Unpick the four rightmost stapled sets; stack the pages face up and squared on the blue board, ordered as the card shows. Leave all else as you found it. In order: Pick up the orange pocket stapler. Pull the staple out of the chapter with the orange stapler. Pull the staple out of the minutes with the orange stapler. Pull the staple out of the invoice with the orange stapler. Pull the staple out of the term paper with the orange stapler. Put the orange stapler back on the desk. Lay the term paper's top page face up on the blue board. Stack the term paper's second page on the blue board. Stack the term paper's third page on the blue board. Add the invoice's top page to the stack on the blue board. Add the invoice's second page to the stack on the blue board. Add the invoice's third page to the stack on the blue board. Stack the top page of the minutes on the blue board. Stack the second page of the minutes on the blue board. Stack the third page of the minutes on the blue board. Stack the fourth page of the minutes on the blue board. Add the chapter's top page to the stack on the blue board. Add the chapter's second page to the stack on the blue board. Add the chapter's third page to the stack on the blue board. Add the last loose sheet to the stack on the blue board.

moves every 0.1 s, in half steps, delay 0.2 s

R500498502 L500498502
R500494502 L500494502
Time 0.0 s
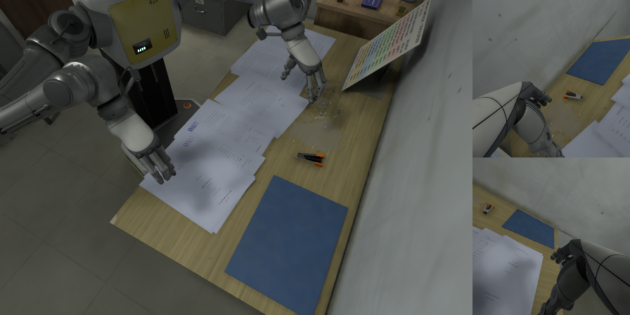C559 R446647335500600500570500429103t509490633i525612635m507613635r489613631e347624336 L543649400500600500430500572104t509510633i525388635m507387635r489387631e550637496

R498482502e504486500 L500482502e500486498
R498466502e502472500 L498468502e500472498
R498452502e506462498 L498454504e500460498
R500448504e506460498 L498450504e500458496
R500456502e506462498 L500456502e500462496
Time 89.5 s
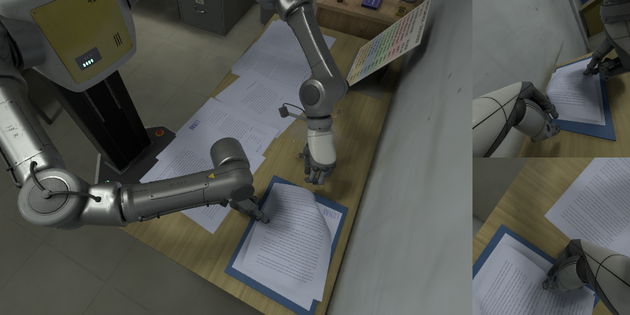C559 R515682307572556459451583528000t517542636i518555636m507549567r489546560e416618294 L549672336501600495482505598009t517462634i525437635m507437635r489457571e518593441

R510464496494504490500t503522492
R520438491489508482500t503523493
R524426489489510480500t503523493
R522438491489508484500t503523493
R512492496498504496500t503522492
R500546500506502508500t503522492
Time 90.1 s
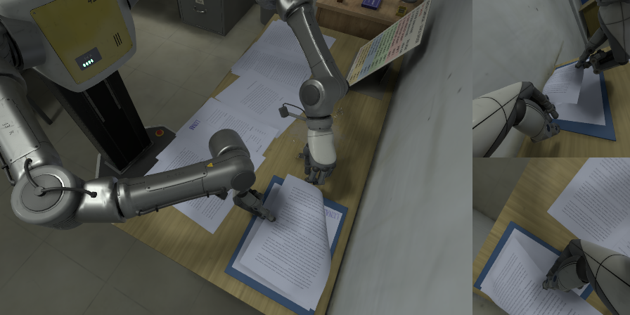C559 R519671305575546453461589524000t517542636i518555636m507549567r489546560e416613293 L549672336501600495482505598009t517462634i525437635m507437635r489457571e518593441

R486568507511500516500t503522492
R476560513511500518500t503522492
R472534513508500512500t503522492
R474514511504500508500t503523493
R484502507t503523493
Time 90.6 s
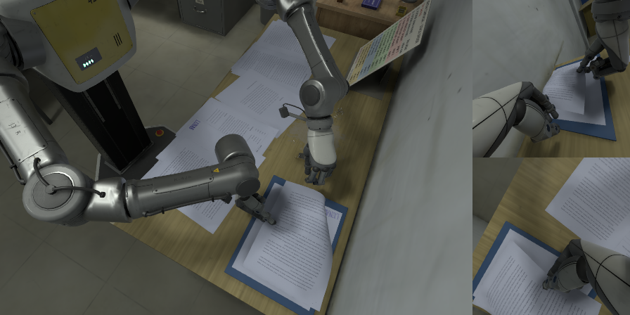C559 R518680306571553453456585529000t517541636i518555635m507549567r489546560e418617296 L549672336501600495482505598009t517462634i525437635m507437635r489457571e518593441

Rt503523493
Rt503522492
Rt503522492
Rt503522492
Rt503522492
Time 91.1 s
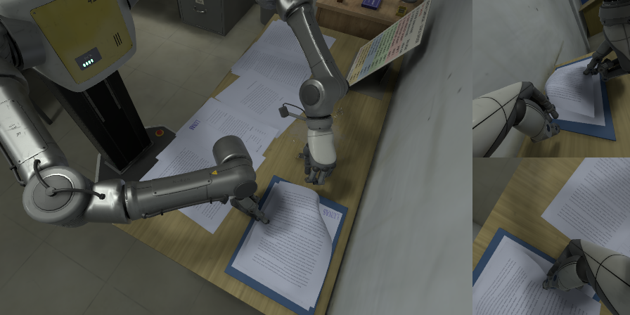C559 R515682307569556454453583530000t517542636i518555636m507549567r489546560e417618295 L549672336501600495482505598009t517462634i525437635m507437635r489457571e518593441

R498498502t503523493
Rt503523493
R498498502t503523493
Rt503522492
Rt503522492
Rt503522492
R502500498502500502500t503522492
R510502496506500508500t503522492
R516504491508500512500t503523493
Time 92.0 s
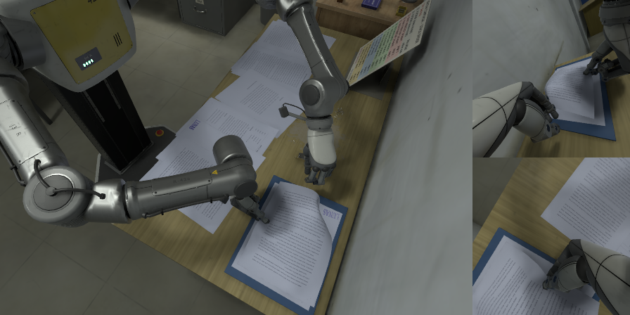C559 R515682307569556454453583530000t517541636i518555635m507549567r489546560e417618296 L549672336501600495482505598009t517462634i525437635m507437635r489457571e518593441

R518506491509500514500t503523493
R512504494506500512500t503523493
R504500498504500506500t503522492
Rt503522492
Rt503522492 L496496500
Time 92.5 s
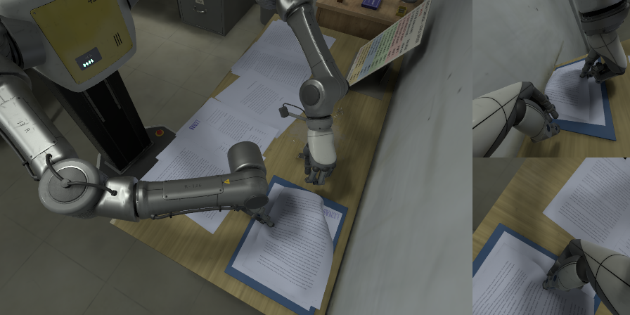C559 R519684306563565458445576535000t517542636i518555635m507549567r489546560e422618300 L549672336501600495482505598009t517462634i525437635m507437635r489457571e518593441

Rt503523492
Rt503522493i503483493
R494496502496500494500t502518495i502486495
R490494504492500488500t502516496i501488496
R484492507491500486500t502514496i502489496m500500501r500500501
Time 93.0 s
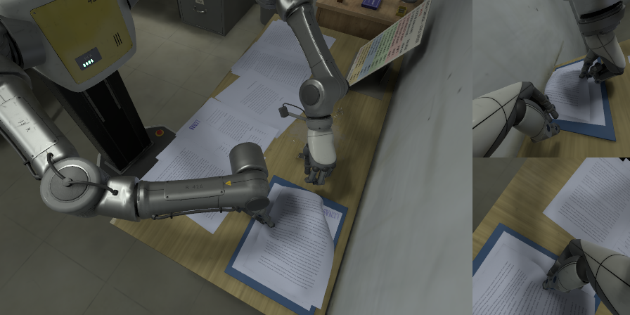C559 R519684306563566459445575536000t517541636i519555636m507549567r489546560e423618300 L549672336501600495482505598009t517462634i525437635m507437635r489457571e518593441

R480492507492500488500t502513496i502490497m500500502r500500502e481492483
R482494509496500490500t502512496i502491497m500499503r500499502
R488494506498500496500t502512497i501492497m500499503r500499503
R492496506m500499503
Rt502511497m500500503r500499502
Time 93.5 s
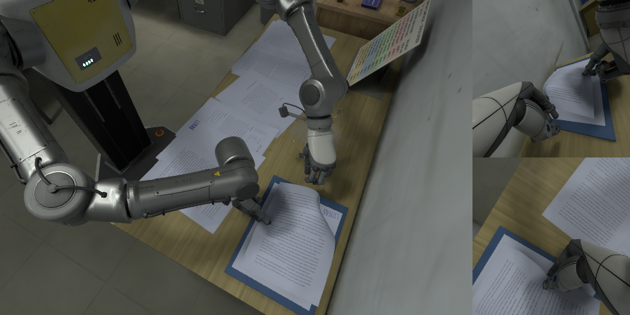C559 R516682307569556454453583531000t517542636i519556636m507548569r489546562e418617296 L549671336501600495482505598009t517462634i525437635m507437635r489457571e518593441

Ri501491497r500499502
Rm500500502
R498498500r500500502
L498498502
Rt502515496i502487496 L507498532
Rt502520493i503482493m500500498r500501498 L517498571
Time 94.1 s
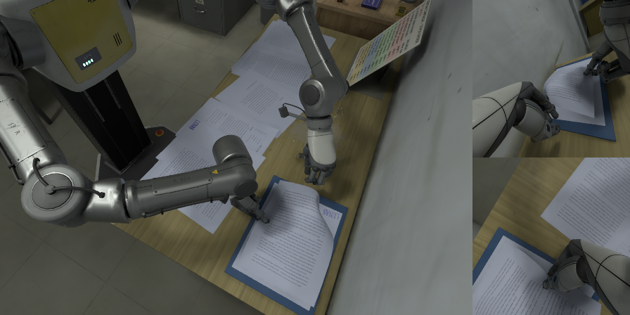C559 R515682307569556454453583530000t517542636i518556636m507547574r489544566e417617295 L549672336501600495482505598009t517462634i525437635m507437635r489457571e518593441

R504474500494498490500t503522492i504481492m500500497r500500497 L517498571
R512440496487496478500t503523492m500500497r500501497 L507498538
R516414489483496473500t503523493m500500497r500501497
R518404487483496473500t503522493m500500497r500501497
R516398489487498478500t503522492m500501498r500501498
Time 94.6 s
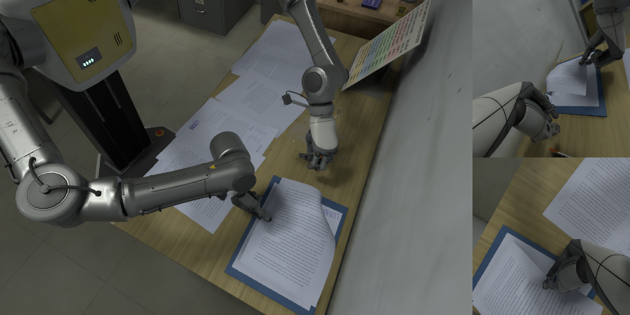C559 R517676307574549453459587526000t517542636i518555636m507547572r489545564e416614294 L552672348501600494482506598008t517462634i525437635m507437635r489457571e520592451

R516390491491500484500t503521492m500501498
R514390493494500488500t503521493
R512392494494500490500t503522493r500500499
R516408491491500486500t503522493
R522434489489500482500t503521493
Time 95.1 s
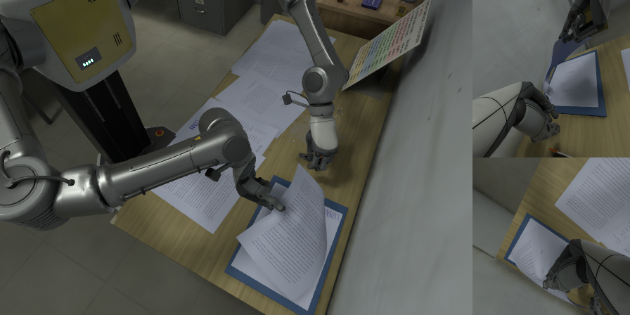C559 R521649304581530450475595516000t517542636i518556636m507548568r489547561e414602290 L552672347501600495482505598008t517462634i525437635m507437635r489457571e520592451

R529484485485500477500t503521493
R533526481481500471500t503521493
R524538487485500477500t503521493
R508520496t503521493
Rt503521493
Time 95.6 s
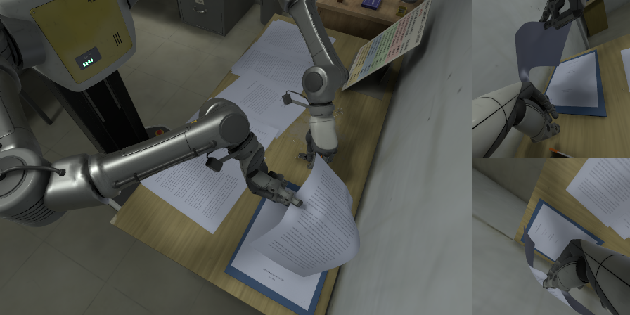C559 R529637300585509448492600505000t517543636i518556636m507548568r489546560e415599290 L552672347501600495482505598008t517462634i525437635m507437635r489457571e520592451

R494500502500500498500t503521493
R496500502t503521493
Rt503521493
Rt503521493
Rt503521493
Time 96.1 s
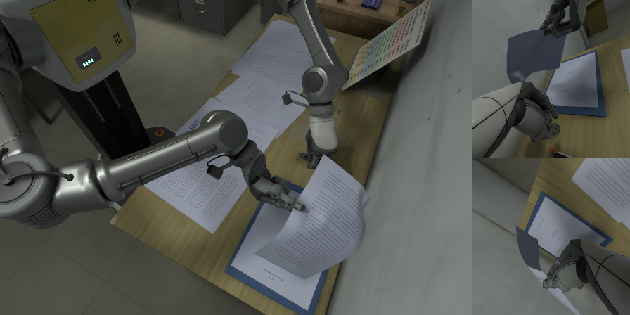C559 R530640300585503448497600502000t517543636i518557636m507548568r489546560e415601290 L552672347501600495482506598008t517462634i525437635m507437635r489457571e520592451

Rt503521493
Rt503521493 L498496502
Rt503521493
Rt503521493
Rt503521493
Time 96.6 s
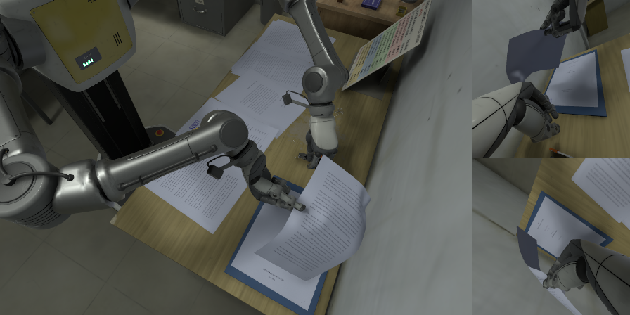C559 R530640300585503448497600502000t517543636i518557636m507548568r489546560e415601290 L552672348501600495482505598008t517462634i525437635m507437635r489457571e520592451

Rt503521493
Rt503521493
Rt503521493
R496510502t503521493
R490546504t503521493
R482582509t503521493
R478596509502500502500t503521493
